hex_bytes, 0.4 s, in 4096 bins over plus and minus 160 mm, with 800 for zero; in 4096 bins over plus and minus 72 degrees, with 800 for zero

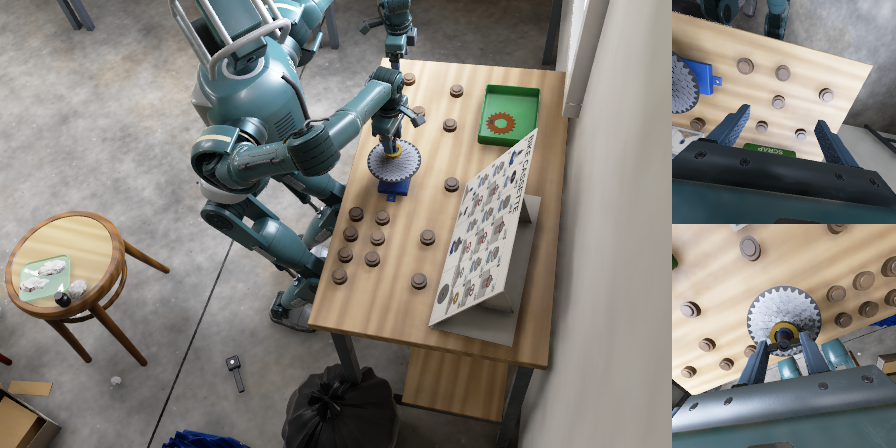R -28 1299 1060, 0 100 0, -46 0 -89, 43. L 5 1274 1302, 1 100 -1, 24 1 97, 90. Base. Camera 1462, -11 84 53, 99 13 0

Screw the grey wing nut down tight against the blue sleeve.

80C80880D8008007EB7BC8008008008008008002DC800800800
